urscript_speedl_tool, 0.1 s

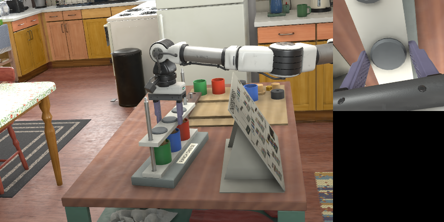R -40 501 1415, -1 100 0, -94 -1 35, 60. Base. Camera 1501, -3 31 95, 99 10 0

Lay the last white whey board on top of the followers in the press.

speedl(in_tool([0.000, 0.000, 0.000, 0.00, 0.00, 0.00]), a=5)
rq_move(74)
set_base([0.000, 0.000, 0.00])
